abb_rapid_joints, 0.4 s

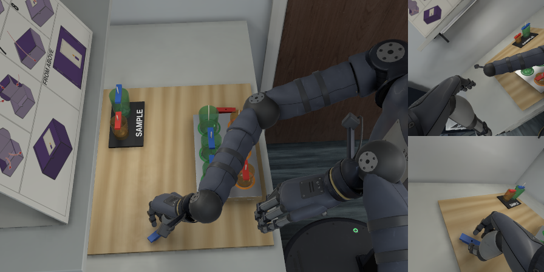R joints 70 0 -76 63 26 -95 115, 666 12 45, 21 15 -97, 60 -80 1, 10, tips 15 29 124, 16 65 126, 6 43 74, -10 40 66, -22 39 60. L joints 116 49 -70 129 -87 100 -105, 395 143 344, 0 0 -100, -100 9 0, 96, tips 15 12 123, 21 -106 124, 4 -106 125, -13 -107 122, -28 -104 102. Torso joints 686. Camera 595 517 1140, -5 -58 -81, -100 10 0
T_ROB_R: MoveAbsJ [70.2,-0.4,-75.6,63.3,25.9,-95.4,115.2], vmax, fine, tool0;
T_ROB_R: g_MoveTo 10.0;
T_ROB_R: Set_thumb [14.6,29.1,124.3];
T_ROB_R: Set_index [15.5,65.1,125.6];
T_ROB_R: Set_middle [6.2,43.1,73.8];
T_ROB_R: Set_ring [-10.0,40.1,65.9];
T_ROB_R: Set_little [-21.5,39.1,59.8];
T_ROB_L: MoveAbsJ [116.4,48.5,-70.4,128.7,-87.4,100.4,-104.5], vmax, fine, tool0;
T_ROB_L: g_MoveTo 96.0;
T_ROB_L: Set_thumb [15.0,12.0,123.1];
T_ROB_L: Set_index [21.1,-105.7,124.2];
T_ROB_L: Set_middle [4.0,-106.2,125.3];
T_ROB_L: Set_ring [-12.6,-106.9,121.5];
T_ROB_L: Set_little [-28.2,-104.4,102.2];
Set_torso [685.9];

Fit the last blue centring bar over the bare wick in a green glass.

T_ROB_R: MoveAbsJ [68.4,-0.4,-76.0,62.4,24.8,-93.6,115.9], vmax, fine, tool0;
T_ROB_R: g_MoveTo 18.6;
T_ROB_R: Set_thumb [14.6,23.2,124.3];
T_ROB_R: Set_index [14.6,71.1,125.6];
T_ROB_R: Set_middle [6.4,42.9,73.6];
T_ROB_R: Set_ring [-10.0,40.2,65.8];
T_ROB_R: Set_little [-21.2,39.2,59.3];
